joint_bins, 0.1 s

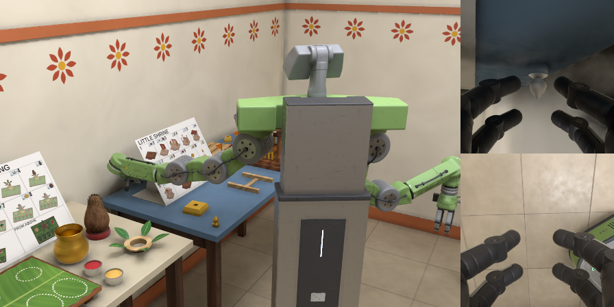R joints 75 -28 85 53 124 143 -98, 182 -563 -24, 0 0 -100, -84 54 0, 30, tips 19 -23 147, 18 23 147, -18 23 146, -18 -23 146. L joints 61 50 13 28 80 -90 -141, 576 689 41, 81 -14 -57, 17 99 -1, 30, tips 19 23 147, 18 -23 146, -18 -23 146, -18 22 146. Torso joints 498. Base. Camera -1466 321 895, 94 -3 -34, -3 -100 0

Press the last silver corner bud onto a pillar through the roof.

128 128 128 128 128 128 128 60 128 128 128 128 128 128 128 128 128 128 128 128 127 130 125 126 127 131 126 61 128 128 128 128 128 128 128 128 128 128 128 128 128 128 128 128
